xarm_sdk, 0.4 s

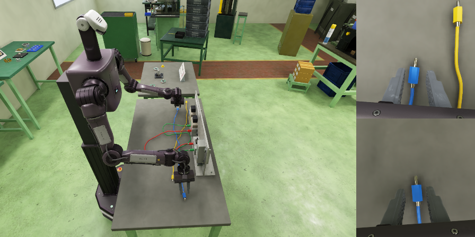R 508 -418 47, 4 -42 -91, -100 -8 0, 30. L 509 382 48, 6 42 -91, 99 -13 1, 30. Base. Camera 428 -965 1060, 5 76 -65, 100 -5 2
right.set_servo_cartesian([507.8, -417.8, 47.0, -179.7, -24.8, -85.6])
right.set_gripper_position(235)
left.set_servo_cartesian([509.2, 382.1, 48.1, 179.6, -25.1, 82.7])
left.set_gripper_position(235)
base.move(0.0, 0.0, 0.0)

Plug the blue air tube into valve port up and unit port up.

right.set_servo_cartesian([506.2, -417.8, 19.3, -179.9, -24.8, -85.0])
left.set_servo_cartesian([506.7, 381.8, 18.8, 179.8, -25.1, 80.0])
